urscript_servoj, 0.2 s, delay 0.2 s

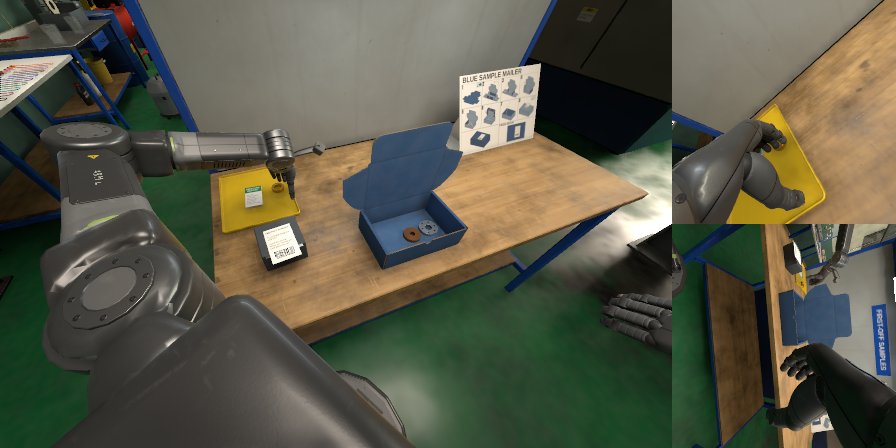R joints 31 59 -20 109 91 -67 -80, 468 -267 1009, 57 5 -82, -9 100 0, 57, tips 15 11 125, 21 83 126, 4 83 125, -12 83 122, -28 86 109. L joints 91 84 -107 105 47 -70 89, 416 536 940, 0 0 -100, -56 -83 0, 74, tips 15 -2 125, 21 -91 126, 4 -91 125, -13 -91 121, -27 -93 107. Torso joints 343. Base. Head 39 49. Camera 57 50 1432, 50 41 -76, 63 -78 -1
servoj([0.5336, 1.0262, -0.3544, 1.8980, 1.5966, -1.1685, -1.3891]) # right
rq_move(103) # right
set_thumb([0.015, 0.011, 0.125]) # right
set_index([0.021, 0.083, 0.126]) # right
set_middle([0.004, 0.083, 0.125]) # right
set_ring([-0.012, 0.083, 0.122]) # right
set_little([-0.028, 0.086, 0.109]) # right
servoj([1.5962, 1.4638, -1.8677, 1.8307, 0.8258, -1.2205, 1.5619]) # left
rq_move(59) # left
set_thumb([0.015, -0.002, 0.125]) # left
set_index([0.021, -0.091, 0.126]) # left
set_middle([0.004, -0.091, 0.125]) # left
set_ring([-0.013, -0.091, 0.121]) # left
set_little([-0.027, -0.093, 0.107]) # left
set_torso([0.343])
set_base([0.000, 0.000, 0.0000])
set_head([0.6810, 0.8504])

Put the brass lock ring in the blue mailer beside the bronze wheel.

rq_move(104) # right
servoj([1.5773, 1.4181, -1.9253, 1.4730, 0.9296, -0.9444, 1.3324]) # left
rq_move(57) # left
set_ring([-0.012, -0.092, 0.121]) # left
set_head([0.6781, 0.8506])
